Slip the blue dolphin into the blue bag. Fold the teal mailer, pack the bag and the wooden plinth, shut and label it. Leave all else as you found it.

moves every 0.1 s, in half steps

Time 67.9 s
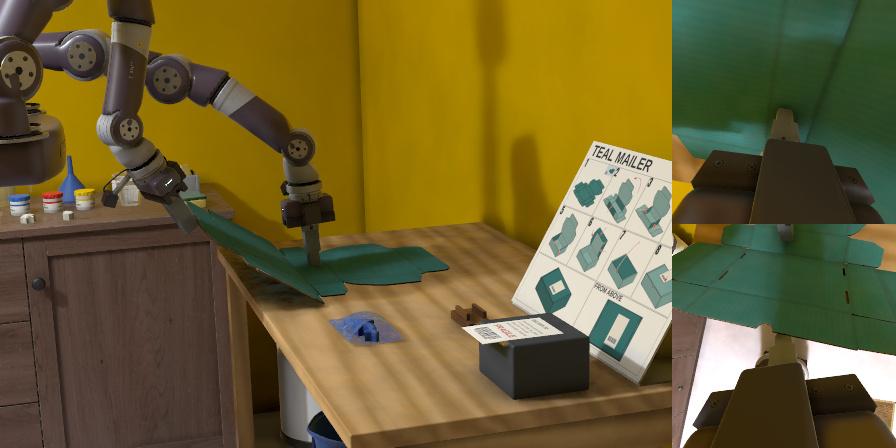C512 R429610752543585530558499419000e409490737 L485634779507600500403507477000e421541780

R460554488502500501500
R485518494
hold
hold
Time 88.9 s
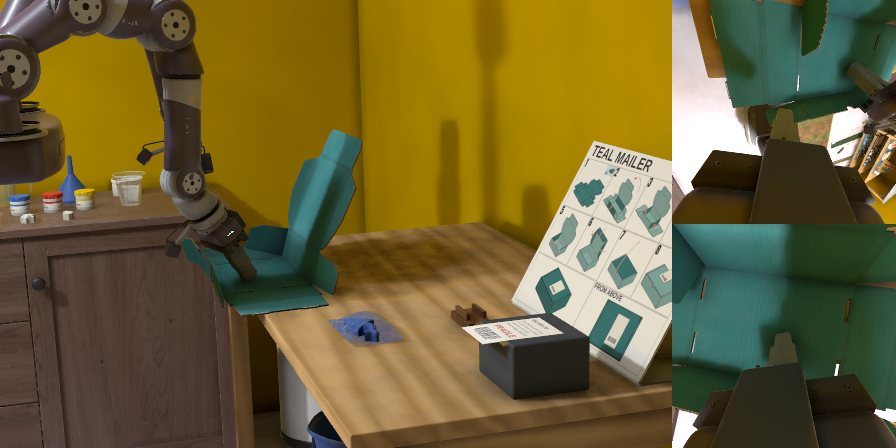C512 R455632757544584531558500419000e426514734 L426613803517590461510459410000e396495814

L403508455487482517500
L409516457487484517500
L437544467492490512500e512542524
L471574477496494507500e533572530
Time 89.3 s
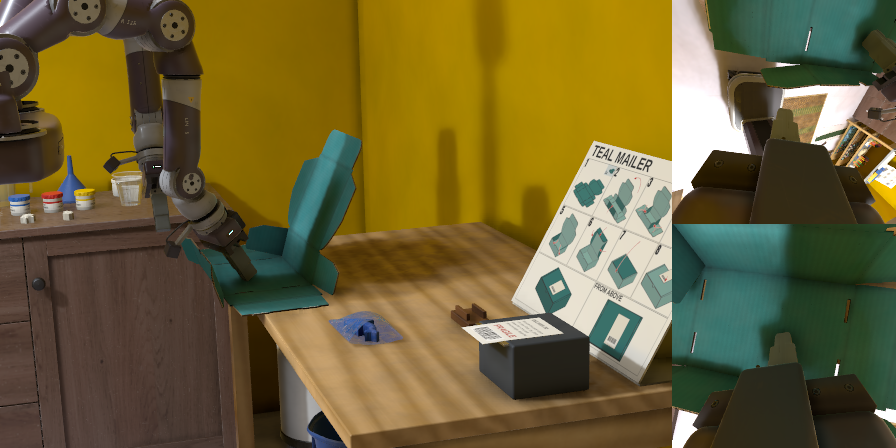C512 R455632757544584531558500419000e426515734 L410619796513589456523454414000e393497815

L506576487
L530558496
L548530508
L558508517
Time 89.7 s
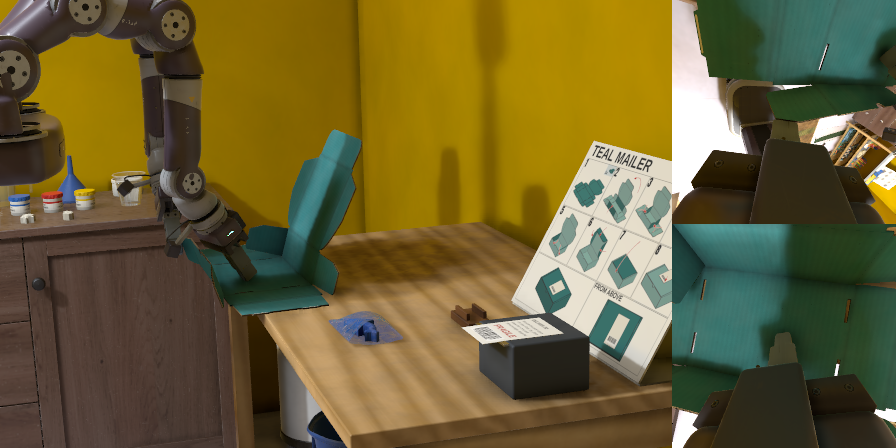C512 R455632757544584531558500419000e426514733 L418630797512588455524453415000e400510817

L565494519
L569490512
L566492494
L564494475
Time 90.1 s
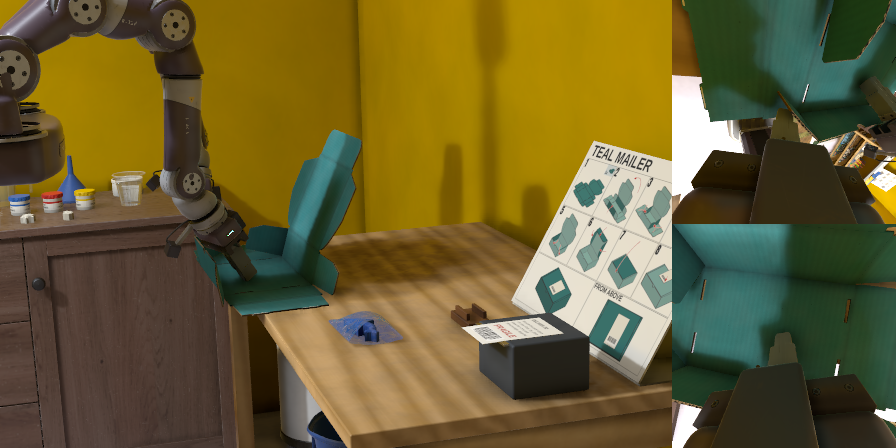C512 R455632757544584531558500419000e426514733 L432628798512589455524454415000e406510815

L556496458
L545496445
L527500435
L508506429
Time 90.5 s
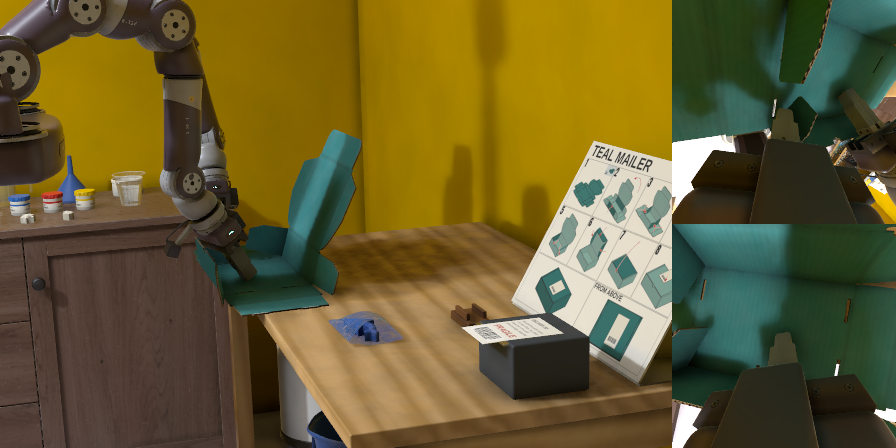C512 R455632757544584531558500419000e426514734 L440627786512589455524454414000e410510806

L487510430
L474514438
L480510463
L494504492
